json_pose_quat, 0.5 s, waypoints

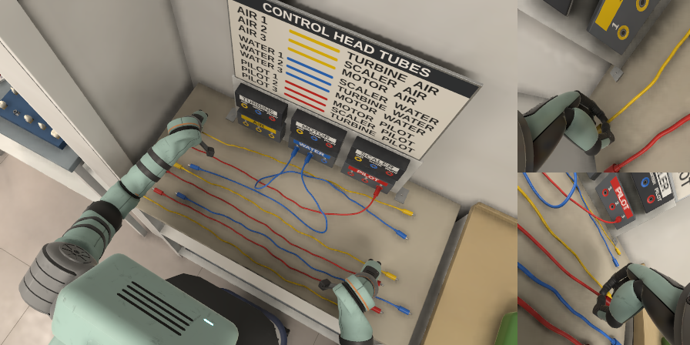R 371 -284 31, -3 -24 -97, 99 -11 0, 0, tips 15 32 90, 16 44 92, 6 37 54. L 533 329 33, -4 25 -97, -99 -16 0, 0, tips 14 -32 90, 16 -44 92, 6 -37 54. Base. Camera 99 -122 1130, 34 19 -92, 47 -88 -1
{"right": {"position": [0.371, -0.284, 0.031], "rotation": [0.080, 0.740, 0.661, -0.093], "gripper": 0.000, "thumb": [0.015, 0.032, 0.090], "index": [0.016, 0.044, 0.092], "middle": [0.006, 0.037, 0.054]}, "left": {"position": [0.533, 0.329, 0.033], "rotation": [0.083, -0.756, 0.642, 0.096], "gripper": 0.000, "thumb": [0.014, -0.032, 0.090], "index": [0.016, -0.044, 0.092], "middle": [0.006, -0.037, 0.054]}, "base": [0.000, 0.000, 0.000]}

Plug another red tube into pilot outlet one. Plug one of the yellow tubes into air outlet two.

{"right": {"position": [0.404, -0.250, 0.112], "rotation": [0.075, 0.604, 0.790, -0.074], "thumb": [0.018, 0.053, 0.076], "index": [0.021, 0.024, 0.075]}, "left": {"position": [0.518, 0.281, 0.119], "rotation": [0.080, -0.623, 0.775, 0.077], "thumb": [0.018, -0.051, 0.076], "index": [0.020, -0.025, 0.075]}}
